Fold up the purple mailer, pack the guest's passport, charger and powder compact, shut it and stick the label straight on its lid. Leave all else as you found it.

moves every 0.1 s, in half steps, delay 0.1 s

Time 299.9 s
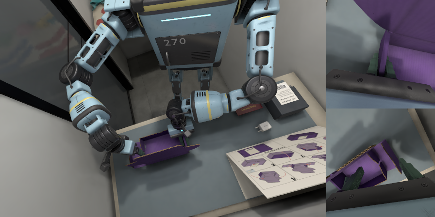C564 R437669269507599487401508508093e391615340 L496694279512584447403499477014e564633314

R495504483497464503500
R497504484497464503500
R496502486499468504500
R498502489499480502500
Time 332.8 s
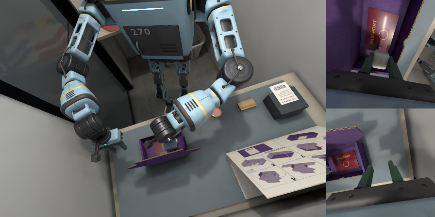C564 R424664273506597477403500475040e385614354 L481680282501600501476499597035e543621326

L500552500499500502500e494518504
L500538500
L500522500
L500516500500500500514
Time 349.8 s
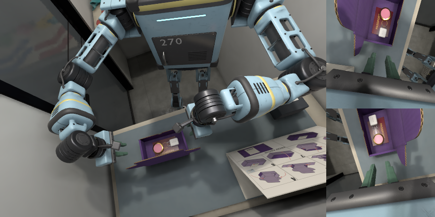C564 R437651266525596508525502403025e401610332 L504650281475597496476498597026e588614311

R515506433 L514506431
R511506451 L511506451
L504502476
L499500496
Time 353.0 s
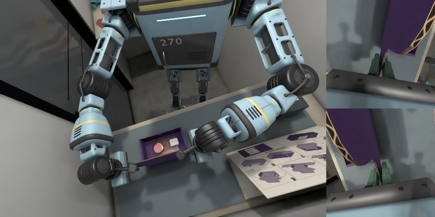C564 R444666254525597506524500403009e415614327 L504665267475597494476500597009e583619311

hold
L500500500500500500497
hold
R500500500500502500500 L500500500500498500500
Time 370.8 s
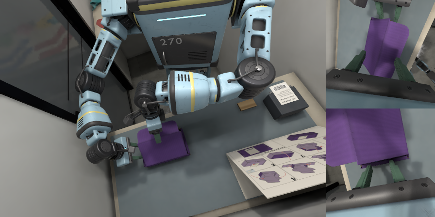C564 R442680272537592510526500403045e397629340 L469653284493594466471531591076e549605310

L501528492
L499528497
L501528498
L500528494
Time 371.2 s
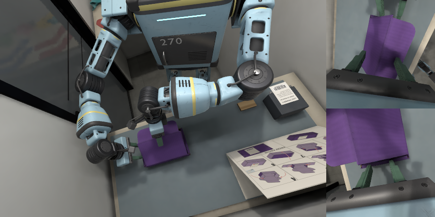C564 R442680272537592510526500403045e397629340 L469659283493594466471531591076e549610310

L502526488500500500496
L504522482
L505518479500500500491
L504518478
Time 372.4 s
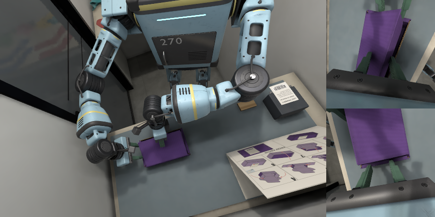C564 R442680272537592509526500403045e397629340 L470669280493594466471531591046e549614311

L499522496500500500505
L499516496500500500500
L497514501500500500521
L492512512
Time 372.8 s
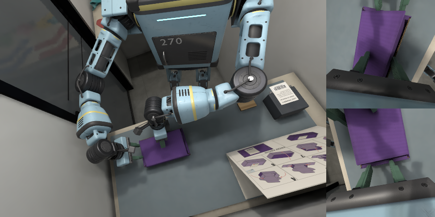C564 R442680272537592509526500403045e397629340 L469674281493594466471531591062e549616312

L488514521500500500525
L489518524
L492522523500500500509
L493524521
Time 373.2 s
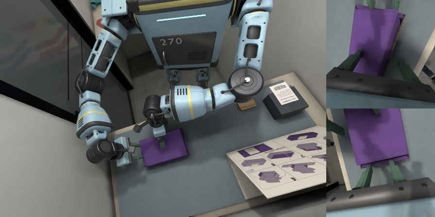C564 R442680272537592510526500403045e397629340 L468676285493594466471531591095e547618312

L495526515
L494528511
L495524507
L496518505
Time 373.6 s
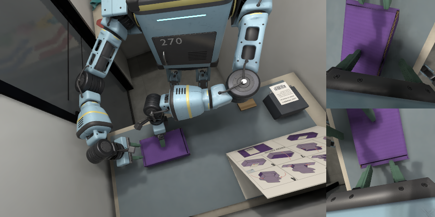C564 R442680272537592510526500403045e397629340 L467681288494594465471532590100e546621313

L499512502
L499510502
hold
hold
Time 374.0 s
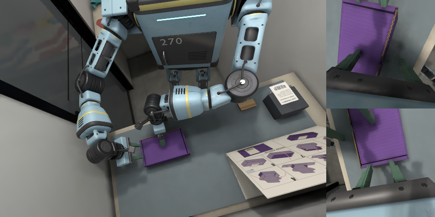C564 R442680272537592510526500403045e397629340 L467683288494593464471532590100e546622313

R494484498501504503500 L499492502
R489452494501512504497e485474499 L499476504504500499497
R491440488500528506500e483468500 L500462500
R496458488504542508500e491476501 L501460503
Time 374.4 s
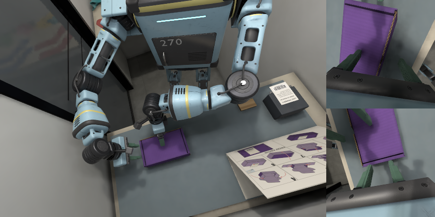C564 R441672271535593506515501401042e395625340 L466678288494594466471531590097e546619313

R498482487507552509500 L502466505
R498488482507556509500 L505468504501500498489
R498490482507558509500 L511474506499500496500e504478495
R500488483507558509497 L516480510500500494491e504480495
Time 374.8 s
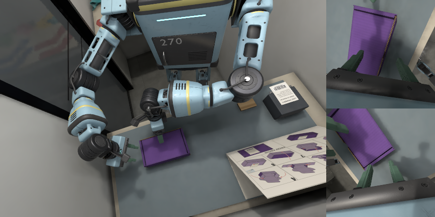C564 R440669268530595498480505402042e394623340 L467671289495594466472531591086e547616312

R499488485507558511500 L521484514501500492500e504484495
R499488485507560511500 L521484514499500491491
R499488485507560509500 L521484512499500491500
R499488485507558509500 L521482514499500491491
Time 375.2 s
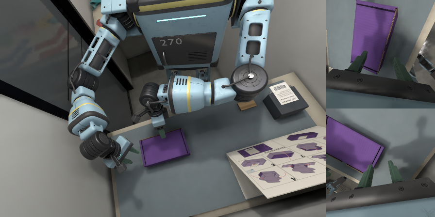C564 R440665264520597491439505421039e395621339 L471667292500594465473534590068e548612311

R499490485507558509500 L521484514499498491500
R498490487507560511497 L521484514499498491491
R498488487507560511500 L521484512499500491500
R498490489507554509500 L519484511499500491500
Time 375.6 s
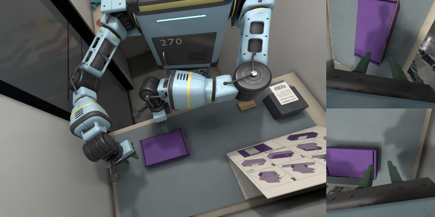C564 R440662261507599489408502460036e400618334 L476662296507593464475537590050e549608310

R498494493504534506500e515486488 L512492508500500494500
L503498503
hold
hold
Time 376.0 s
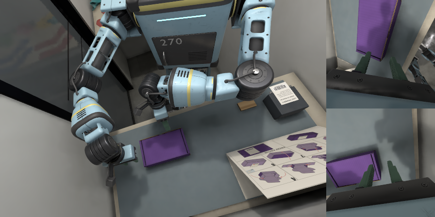C564 R439661260502599490403500474036e402616333 L478661297510593464476538590050e549607310

hold
hold
B499499502
B496495506
B491489513
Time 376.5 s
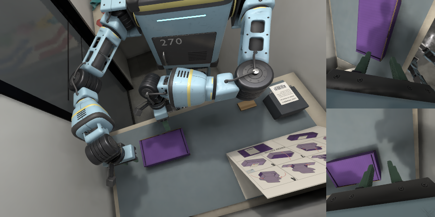C564 R440661260502599490404500473036e402616333 L478661297510593464476537590050e549607311

B487483521
B483477527
B479473532
B476469537
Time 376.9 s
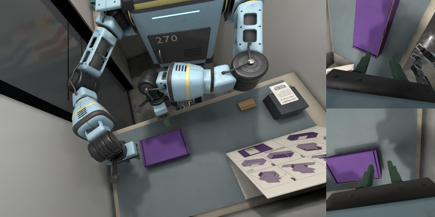C564 R442661263503599490406500466036e399616333 L477661303512593465469537587050e547607323

B474466541
B473464543
B473463545
B473463545
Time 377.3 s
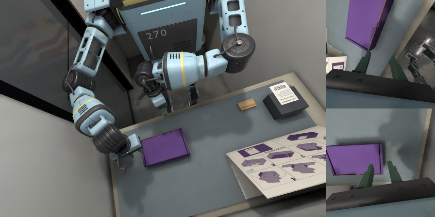C564 R445661269504599491410500456036e395617333 L476661312516593466459537583050e544607337

B473464543
B475466540
B477469537
B479473533
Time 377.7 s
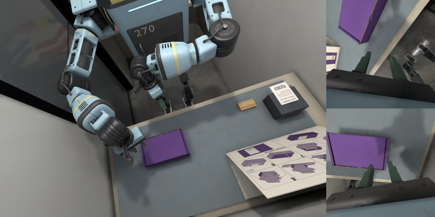C564 R448661275506599491418500443036e389616331 L472661323521593469448538577050e535607359

B483478528
B487483521
B491488514
B495494507
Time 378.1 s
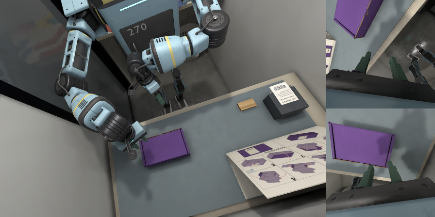C564 R450661279506599492422500438036e386617330 L470661327523593470443538573050e531607368

hold
hold
hold
hold
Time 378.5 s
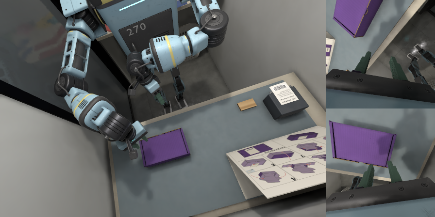C564 R450661278506599492422500438036e386617330 L471661327523593471443537573050e531607368

hold
L544494507491508495496
L590490515484518492493
L610488518480522491500
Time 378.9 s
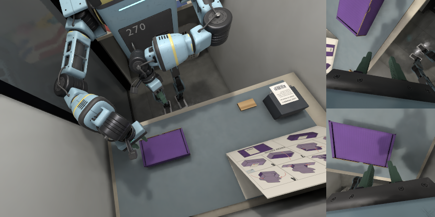C564 R449661278507599492422500438036e386617330 L477660328524591466447542574043e534607369

L608488517480522491497
L603488515480522491500e605478552
L602486517481520489497e601476561
L602486517481520489500e600482572
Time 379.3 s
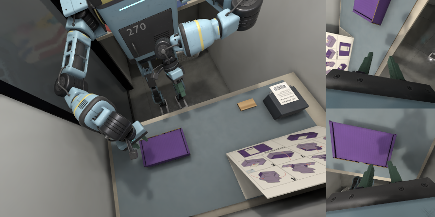C564 R450661279506599492422500438036e386617330 L500658332523582448463557574037e558603379

L604488518480520491497e600488584
L604492518482518491500e596492596
L604492518484516492500e588496605
L603496520486510493500e576502610
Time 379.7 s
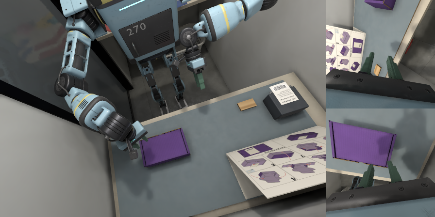C564 R450661279506599492422500438036e386617331 L522655336520572434478569569034e579600397

L603506522489504496500e564508612
L603508522491500497500e555508615
L605508522491500497500e543510617
L605510522490500499500e532510620
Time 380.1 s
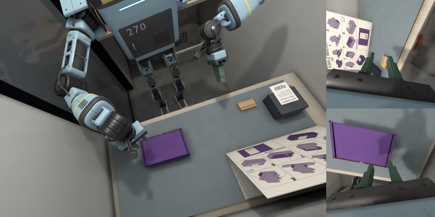C564 R450661279506599492422500438036e386617330 L548656342520565427483576563034e596602428

L605510522490500499500e522508616
L605506522491500497500
L605512522491500497500
L605508520488498498500
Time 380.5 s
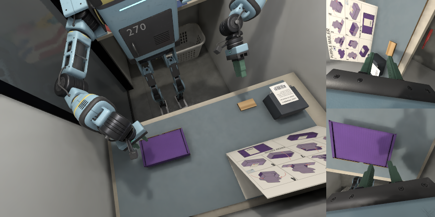C564 R450661279506599492422500438036e386617330 L568658347521560423484580558034e599603446

L605510520490498499500
L605512516489500496500
L603516509487500495496
L604520501484500497500
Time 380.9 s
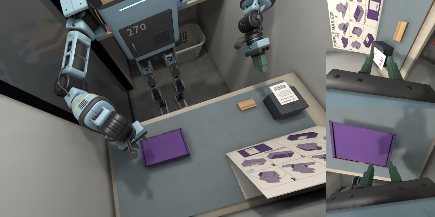C564 R450661279506599492422500438036e386617330 L593661351523552417486586550032e597605466

L597522496484500497500
L560516498
L519506500
hold
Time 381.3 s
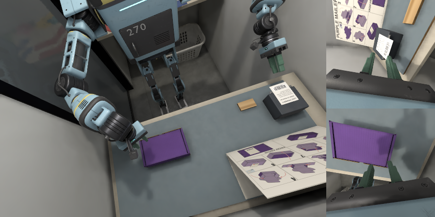C564 R450661279506599492422500438036e386617330 L607664351523546414488589544030e597605467

L498500499
hold
hold
hold
hold
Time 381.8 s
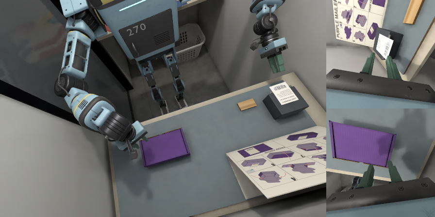C564 R450661279506599492422500438036e386617330 L607664351524546414488589544030e597605467

L503508499492498497500
L501516496483498494500
L499520496480500495500
L499522496477500494500
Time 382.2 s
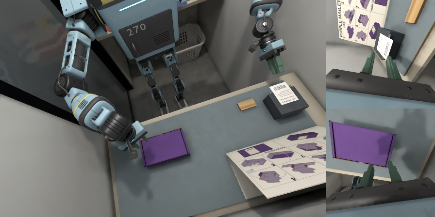C564 R450661279506599492422500438036e386617330 L607667350525538411490592537030e597606466

L499526496473500493500
L496530492469500493500
L498530487465500492500
L501526479469502493500
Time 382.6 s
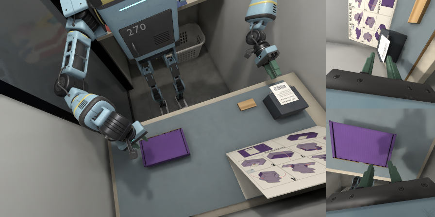C564 R450661279506599492422500438036e386617330 L607672349527517405496598517030e598610459

L504520470475502493500
L509514463482500496500
L510508461
L509502469
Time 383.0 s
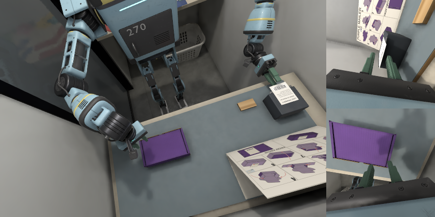C564 R450661279506599492422500438036e386617330 L608676341526500404500600500030e597619446

hold
hold
hold
L500500500
